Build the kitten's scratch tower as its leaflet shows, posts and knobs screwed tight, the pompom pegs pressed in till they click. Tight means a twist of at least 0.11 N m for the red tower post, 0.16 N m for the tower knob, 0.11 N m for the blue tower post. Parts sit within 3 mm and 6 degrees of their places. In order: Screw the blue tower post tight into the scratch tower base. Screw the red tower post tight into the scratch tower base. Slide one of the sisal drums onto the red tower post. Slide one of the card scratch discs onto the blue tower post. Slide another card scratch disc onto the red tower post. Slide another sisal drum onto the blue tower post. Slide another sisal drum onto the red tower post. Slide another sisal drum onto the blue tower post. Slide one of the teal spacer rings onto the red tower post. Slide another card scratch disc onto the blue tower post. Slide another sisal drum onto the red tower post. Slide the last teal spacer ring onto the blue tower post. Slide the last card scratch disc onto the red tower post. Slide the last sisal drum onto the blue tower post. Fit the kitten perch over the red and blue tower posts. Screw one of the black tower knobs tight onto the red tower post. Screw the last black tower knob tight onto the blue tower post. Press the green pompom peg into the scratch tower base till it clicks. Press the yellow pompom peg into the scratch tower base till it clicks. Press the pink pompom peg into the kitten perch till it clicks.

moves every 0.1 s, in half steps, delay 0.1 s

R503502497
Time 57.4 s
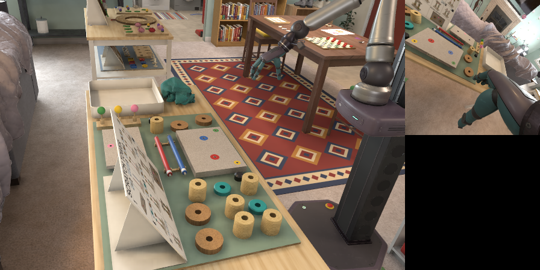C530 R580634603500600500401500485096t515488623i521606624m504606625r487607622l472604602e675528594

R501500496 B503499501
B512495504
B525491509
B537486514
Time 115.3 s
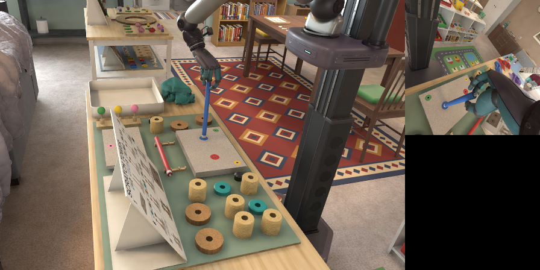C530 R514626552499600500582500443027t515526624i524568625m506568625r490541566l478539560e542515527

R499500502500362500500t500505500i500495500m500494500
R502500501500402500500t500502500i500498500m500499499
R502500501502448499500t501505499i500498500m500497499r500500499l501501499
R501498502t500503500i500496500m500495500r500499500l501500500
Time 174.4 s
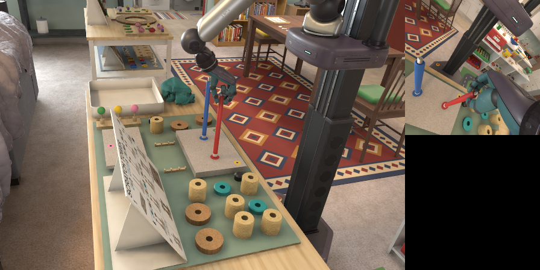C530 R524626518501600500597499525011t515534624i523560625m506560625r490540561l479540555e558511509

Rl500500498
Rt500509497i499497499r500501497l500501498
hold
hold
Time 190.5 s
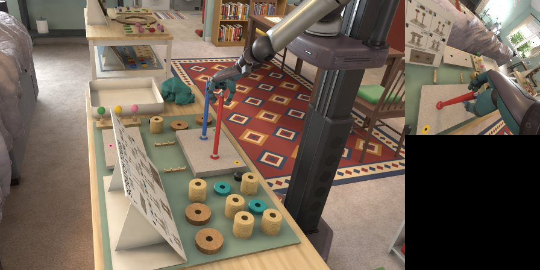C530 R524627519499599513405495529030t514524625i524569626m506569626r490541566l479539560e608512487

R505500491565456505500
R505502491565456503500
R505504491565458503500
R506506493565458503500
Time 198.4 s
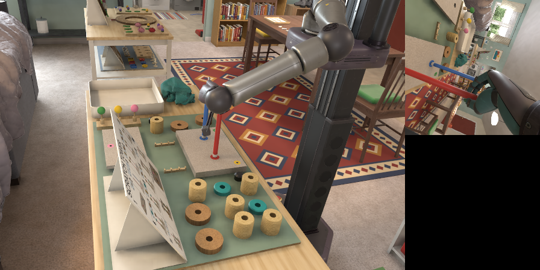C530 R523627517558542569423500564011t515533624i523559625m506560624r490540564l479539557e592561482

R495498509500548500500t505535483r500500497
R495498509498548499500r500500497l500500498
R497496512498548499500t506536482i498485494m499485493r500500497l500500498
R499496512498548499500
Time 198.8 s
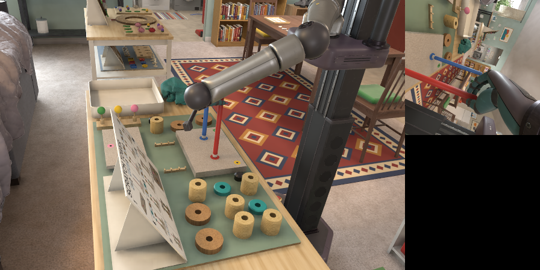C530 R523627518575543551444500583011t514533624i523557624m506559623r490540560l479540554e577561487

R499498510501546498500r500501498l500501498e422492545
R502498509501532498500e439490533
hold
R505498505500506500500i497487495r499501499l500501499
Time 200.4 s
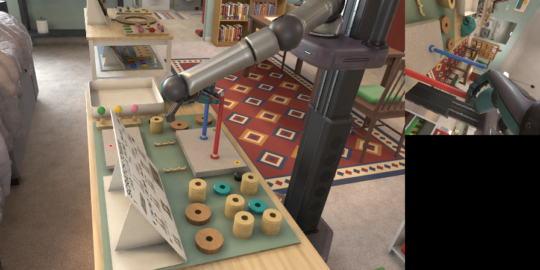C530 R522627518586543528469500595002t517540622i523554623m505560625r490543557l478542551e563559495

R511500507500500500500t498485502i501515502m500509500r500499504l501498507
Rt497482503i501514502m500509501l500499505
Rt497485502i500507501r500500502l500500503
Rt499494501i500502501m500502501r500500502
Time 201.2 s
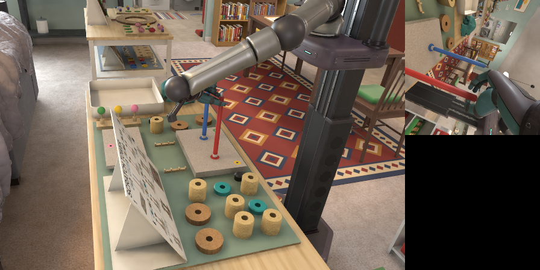C530 R523627518586542527469500595031t515524624i523569626m506570626r490541564l479539559e564559495

Rr500499501
R501486502t500495500i500505500m500505500r500499501
R501462502
R501442502493492504500
R504440501481474516500i500502500
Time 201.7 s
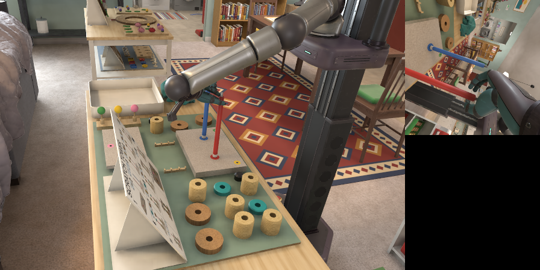C530 R523625518586543528469500595037t515521624i523572625m506573626r490540566l479539559e564558494

R506448500470456527500
R511456499464444536500e638396442
R511460499459440539500e649394455
R510462501458438541500
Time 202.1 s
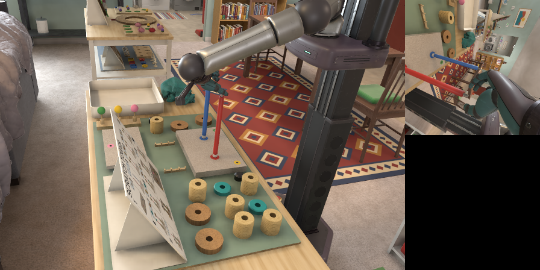C530 R523616518574557536451509587040t515519624i523574625m506575626r490540566l479539559e579542486

R510462503458436541500
R509462505458436541500
R511462505458438541500
R511464507458440541500
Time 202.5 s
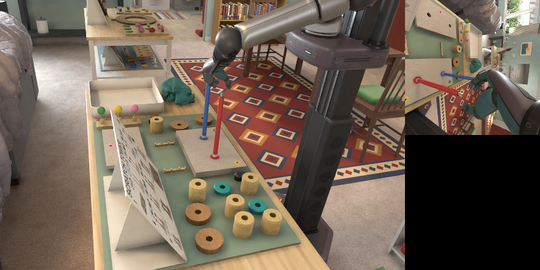C530 R523611518543581540421513560040t515519624i523574625m506575626r490540566l479539559e603524483

R511468507463444538500
R509474506469454531500
R505482505480468522500
R503488503489482511500
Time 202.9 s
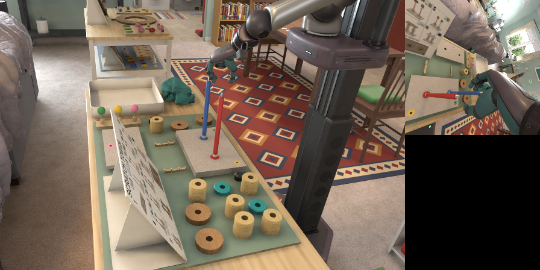C530 R524606518512595530404504528040t515519624i523574625m506575626r490540566l479539559e617506490

hold
R501498502
hold
hold
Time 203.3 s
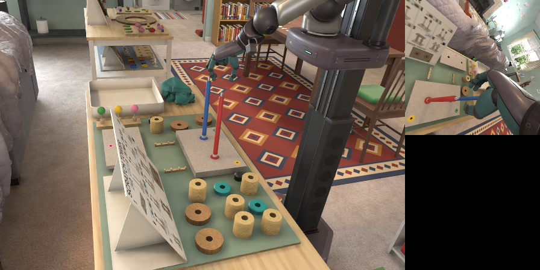C530 R523605518505597526402500520040t515519624i523574625m506575626r490540566l479539559e619502492

Ri500501500m500499499
Rt500494501i499508501m499492497
Rt500483501i496519501m499475479
Rt500474500i493523500m500472463
Rt500475498i494521498m501480458
Ri495513497m501493474
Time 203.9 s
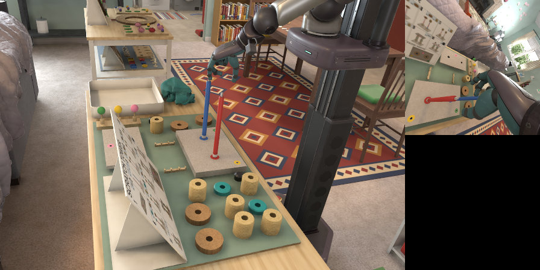C530 R523605518506597526402500521053t515504626i520592627m505551605r490540566l479539559e619502492

Rm501498486
Ri499502499m500499494
Rm500500496
hold
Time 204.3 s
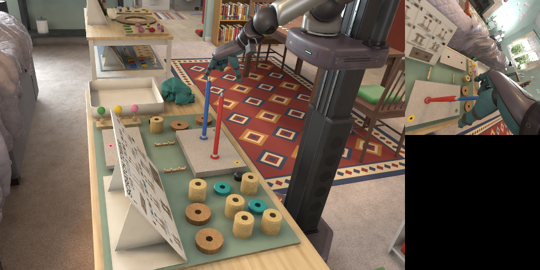C530 R523605518506597526402500521070t515489623i515604624m506543576r490540566l479539559e619502492

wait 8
R499498504499500502500
R494494507499502504500
R486490513498502508500e496498501
R475484516496502514500e488490507
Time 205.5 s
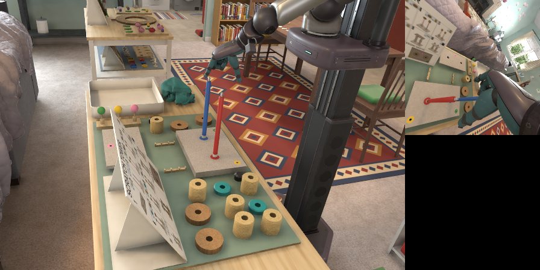C530 R523605518504597525402499521070t515488623i515602625m506544575r490540566l479539559e619502492

R466478520495502519500e480480511
R460474518492500523500e477476515
R459474514487498524500e475474516
R459474506482496522500e472472519
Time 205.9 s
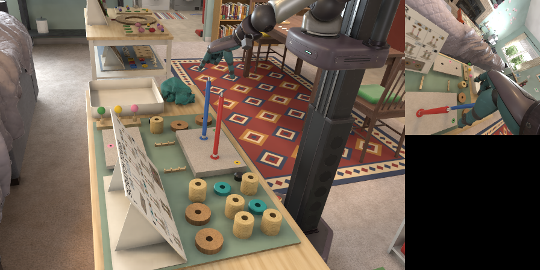C530 R516601521494597522403489522070t515488623i515602625m506544575r490540566l479539559e616499494

R462476496476494519500e469470523
R468480487471490515500e468468527
R478484480466488510500e469468529
R491488473464486505500e471468530
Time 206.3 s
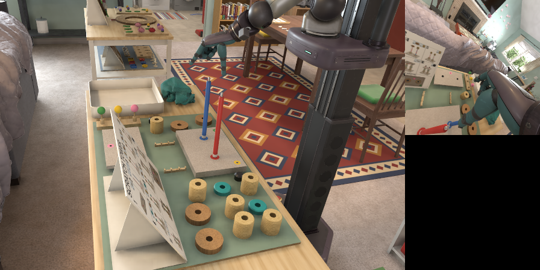C530 R509597519483598508404482520070t515488623i515602625m506544575r490540566l479539559e610494498

R504494468462486496500e473468530
R515500467461488490500e474470528
R522502471464490486500e476474527
R527502476469492483500e481478524
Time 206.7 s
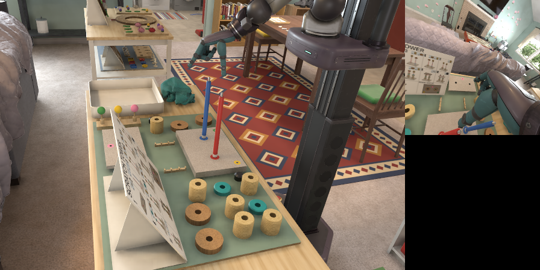C530 R510597513485598485402488516070t515488623i515602625m506544575r490540566l479539559e605488503

R528502481475492485500e486482521
R523502485481494487500e489486518
R517500492488496491500e491490512
Re496494507
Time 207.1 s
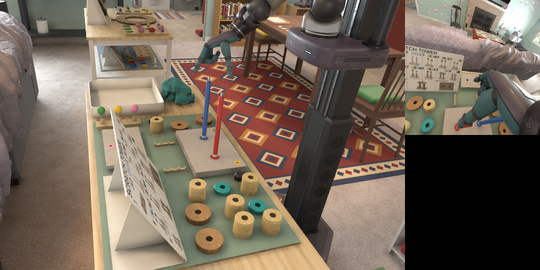C530 R514597508495596471401498513070t515488623i515602625m506544575r490540566l479539559e603485506

hold
hold
hold
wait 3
R517518492498500499500t501516501i500488500
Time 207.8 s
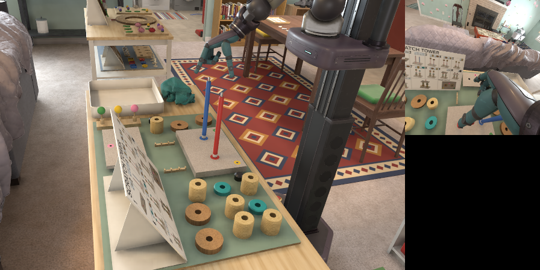C530 R515597508496595470401500512070t515488623i515602625m506544575r490540566l479539559e602484507

R532540482496498501500
R554566467492498500500t500514500i500489500
R567580460491496502500t500505500i500496500m500500499e554600413
R574588456489496501500t500518500i501482500m500500497r500501498l500500498e564612416
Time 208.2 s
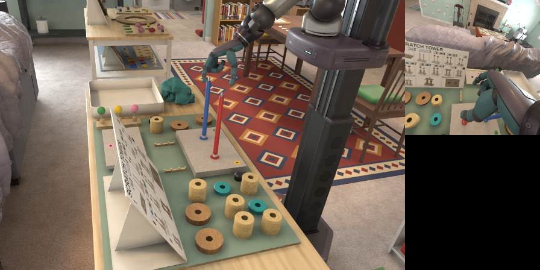C530 R521605504497594467401500512047t515505624i515590625m506544574r490540566l479539559e605491501

R576592456489496501500t500501500i500499500m500499500r500500501l500499500e572618426
R575592454489496501500t500497500m500500501r500500501l500500501e574616441
R576594454489494501500e579614453
R576592454489494501500e582612466
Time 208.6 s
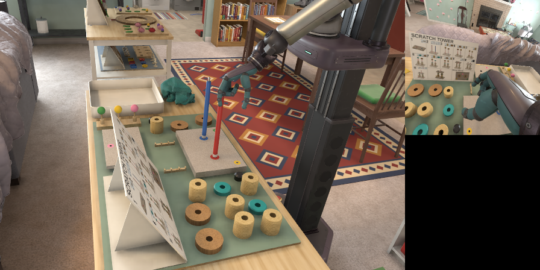C530 R533620495497592461400500509043t515507625i515587625m506543574r490540566l478539559e616510488

R576594454489494501500e583610477
R574592454489496501500e584606489
R572588455490496499500e583600499
R562574463492496500500e573578505
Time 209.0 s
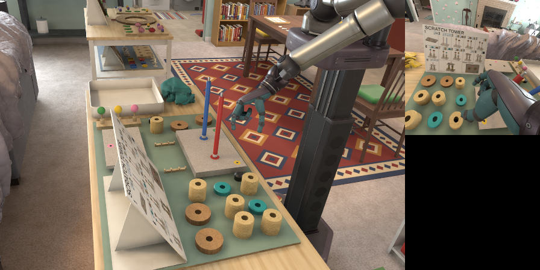C530 R546636486497590456400500506046t515505625i515588625m506544574r490540566l478539560e630529483

R547556473e554556508
R526532486
R512516495
hold
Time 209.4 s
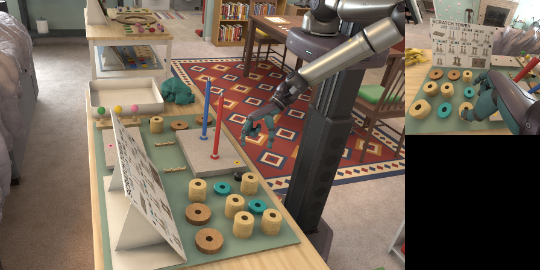C530 R554646481498588453400500504046t515505625i515588625m506544574r490540566l478539560e641540484

hold
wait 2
R499508502e502510501
R499524502e502526501
R499544502e502546501
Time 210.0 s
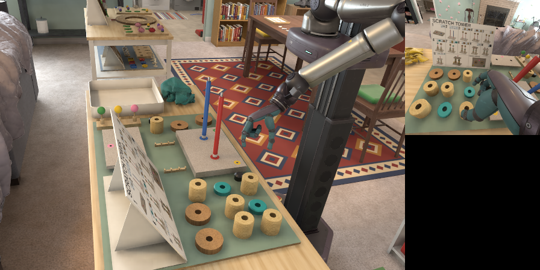C530 R554646481498588453400500504046t515505625i515588625m506544574r490540566l478539560e641541484

R499558502e500558500
R501564502e500564500
R501560502e502562501
R501552502e502554501
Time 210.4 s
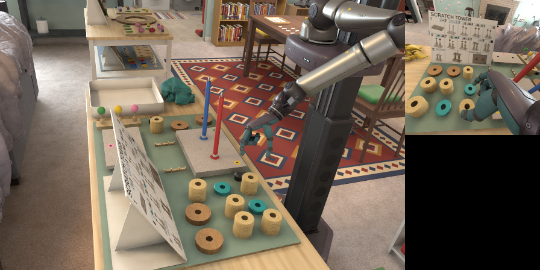C530 R554655481498588453400500504046t515505625i515588625m506544574r490540566l478539560e641550484

R500542500e501544502
R499536502e501536502
R499526502e499526502
hold
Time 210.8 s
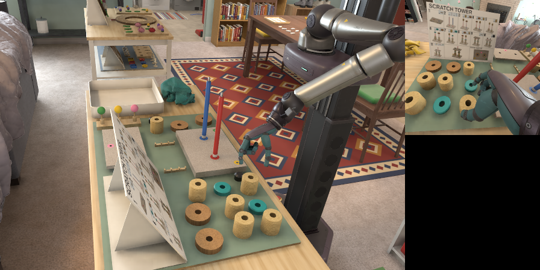C530 R554664481498588453400500504046t515505625i515588625m506544574r490540566l478539560e641559484

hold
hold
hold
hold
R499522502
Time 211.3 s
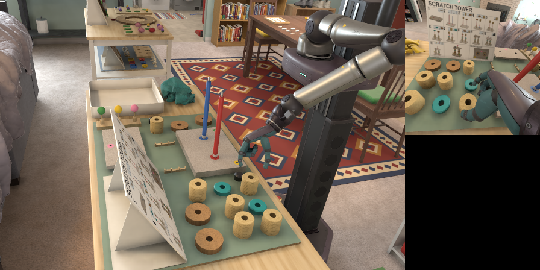C530 R554665481498588453400500504046t515505625i515588625m506544574r490540566l478539560e641560484

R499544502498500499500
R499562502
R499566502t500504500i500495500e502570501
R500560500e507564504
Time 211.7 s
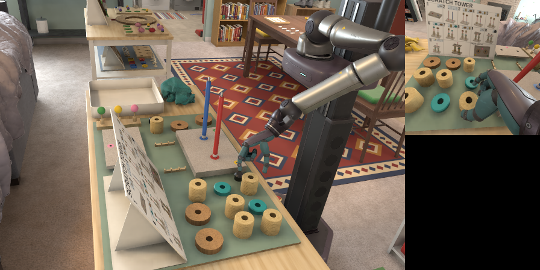C530 R554671481498588453400500504046t515505625i515588625m506544574r490540566l478539560e640566483

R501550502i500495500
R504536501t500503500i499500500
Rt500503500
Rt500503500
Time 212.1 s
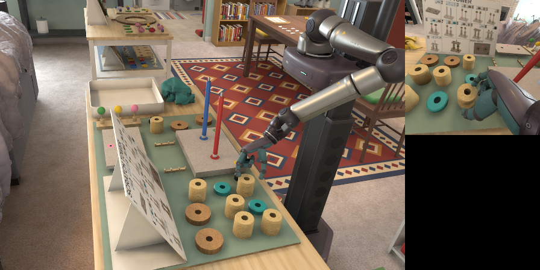C530 R553677482495587452400498505040t515509625i518584625m506544574r490540566l478539560e643575485

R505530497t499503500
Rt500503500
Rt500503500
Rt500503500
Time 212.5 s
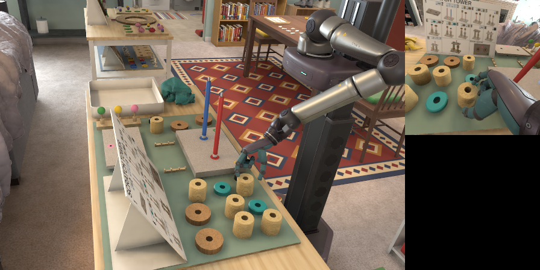C530 R553678482494587451400496505039t515513625i519589624m506544574r490540566l478539560e644577485

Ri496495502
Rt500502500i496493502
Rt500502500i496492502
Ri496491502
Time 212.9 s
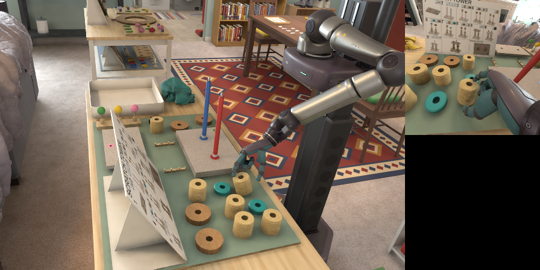C530 R552679482494587452400496505042t515515625i519602623m506544574r490540566l478539560e644577485

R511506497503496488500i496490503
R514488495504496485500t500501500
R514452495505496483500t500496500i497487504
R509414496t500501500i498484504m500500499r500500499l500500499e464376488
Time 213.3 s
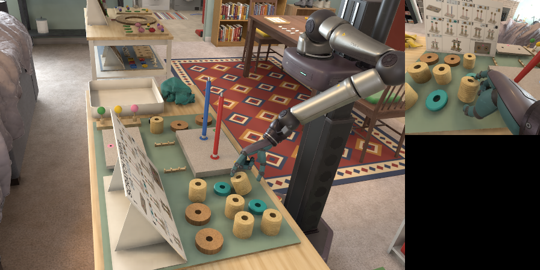C530 R553678481496588453400498504044t515517625i517608622m506544574r490540566l478539560e642575484

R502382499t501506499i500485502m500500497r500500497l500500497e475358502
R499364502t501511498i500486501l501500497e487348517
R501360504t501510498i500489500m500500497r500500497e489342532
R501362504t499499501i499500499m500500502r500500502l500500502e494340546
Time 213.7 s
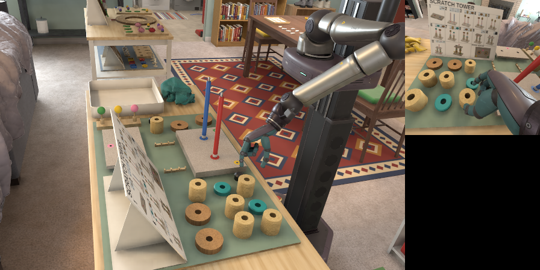C530 R555661480502589454400504503029t516521624i516587626m506544572r490540564l478539558e638553484

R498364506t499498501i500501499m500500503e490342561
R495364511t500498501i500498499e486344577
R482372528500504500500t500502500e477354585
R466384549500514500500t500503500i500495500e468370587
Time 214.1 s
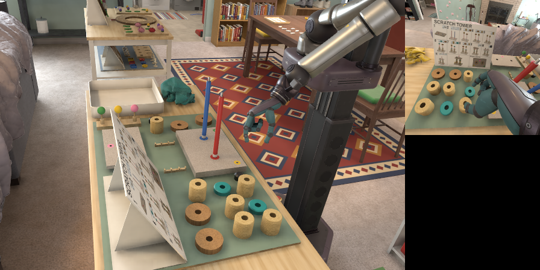C530 R554638481502589454400504503026t515523624i515584625m506544574r490540566l478539559e636525494

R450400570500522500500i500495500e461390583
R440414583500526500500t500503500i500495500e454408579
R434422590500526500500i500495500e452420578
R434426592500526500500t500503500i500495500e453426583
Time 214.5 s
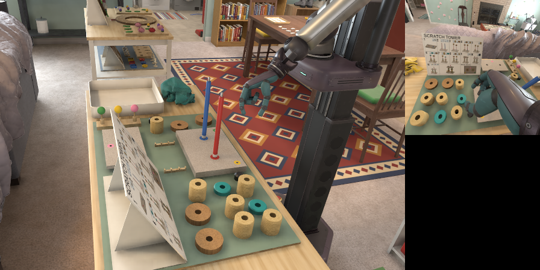C530 R547619491498589454401504513020t515526624i515577625m506544574r490540566l478539559e630504508

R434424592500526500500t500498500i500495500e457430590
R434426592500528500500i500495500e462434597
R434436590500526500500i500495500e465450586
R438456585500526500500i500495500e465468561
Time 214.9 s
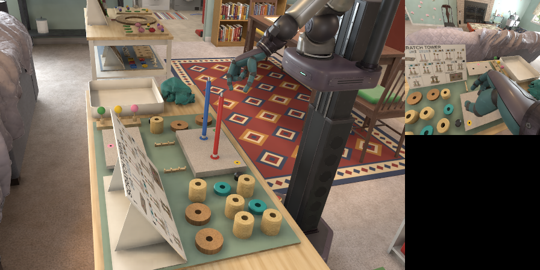C530 R535606507491589455404504528017t515526624i515572625m506544574r490540566l478539559e622491524

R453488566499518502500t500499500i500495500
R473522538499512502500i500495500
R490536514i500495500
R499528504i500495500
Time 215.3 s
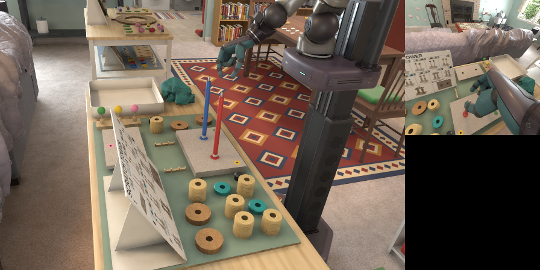C530 R526602518485589456408504540016t515524624i516566625m506544574r490540566l478539559e616488529

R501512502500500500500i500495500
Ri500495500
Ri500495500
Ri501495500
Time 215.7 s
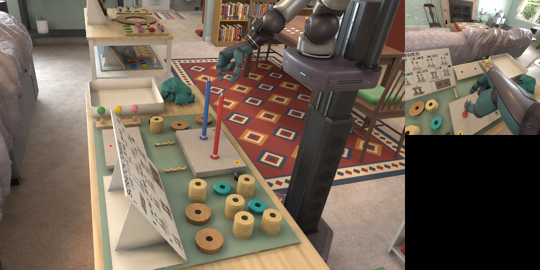C530 R526606519485589457409504540013t515524624i516560626m506544574r490540566l478539559e614491524

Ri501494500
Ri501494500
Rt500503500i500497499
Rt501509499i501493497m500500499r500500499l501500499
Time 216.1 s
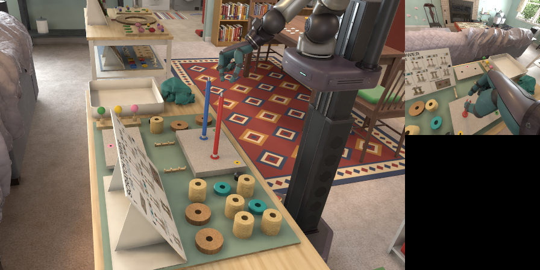C530 R526606519485589457409504540010t515524624i517554626m506544574r490540566l478539559e614491524

Rt501514497i502490495m500500497r500500497l501500497
Rt500505500i500500501m500500501r499500500l501500500
Rt499502501m500500501r500500501l500500501
Rt499501501
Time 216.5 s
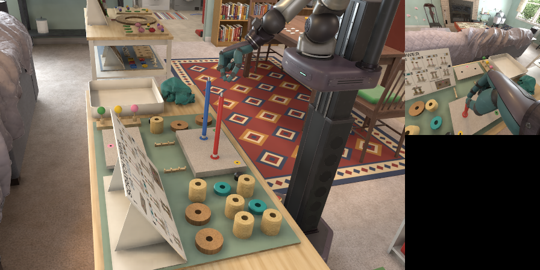C530 R526606519485589457409504540000t516533623i518546623m506544573r490540564l479539558e614491524

Rt500503500r500500501
R505508495500498500500t500493500i498515500
R514524479500494500500t500481500i498529500
R525546459499488502500t500472500i499535500
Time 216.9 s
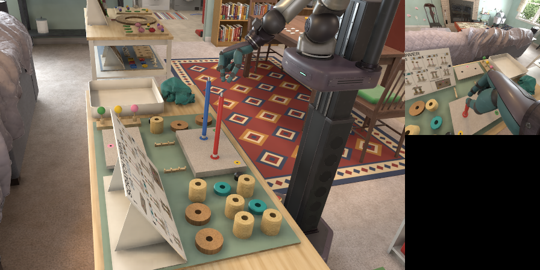C530 R526606518485589457408504540004t515531624i516556626m506544574r490540566l479539559e614491523

R536566441499484502500t500478500i499527499
R544582429499480502500i500513500
R547588424499480502500e536604389
R550590422499478502500i500501500
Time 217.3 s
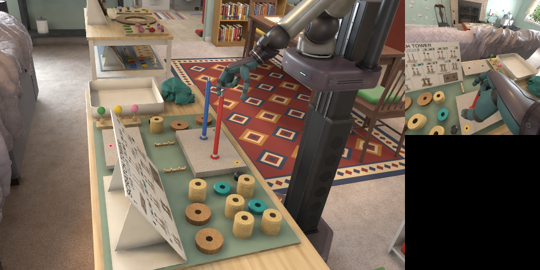C530 R532618507489589456405503531045t515506624i515588625m506544574r490540566l479539559e616502509

R549588424499478504500
R549590424499478504500
R547590424499478504500e557610443
R548590422499478502500e556608455
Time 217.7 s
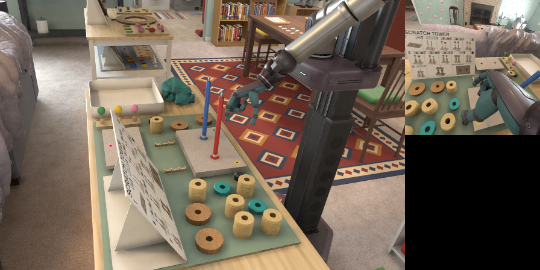C530 R541634494492589454402501518046t515505624i515588625m506544574r490540566l479539559e624521493

R545590423499476502500e553608463
R541596432499478502500e544610468
R531606452e534618472
R520606472e525616478
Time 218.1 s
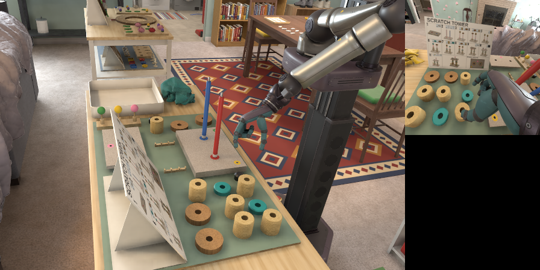C530 R548650481498589454400500505046t515505624i515588625m506544574r490540566l479539559e633539486

R509590490e517596484
R502564499
R501534502
hold
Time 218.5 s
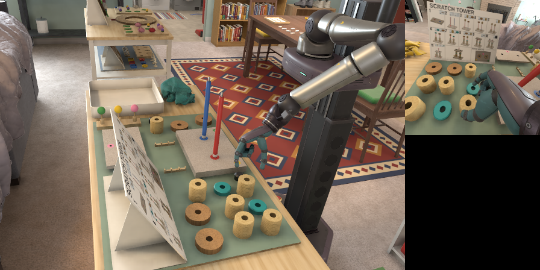C530 R550665478498589454400500504046t515505624i515588625m506544574r490540566l479539559e636557483

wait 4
R500498500
hold
hold
hold
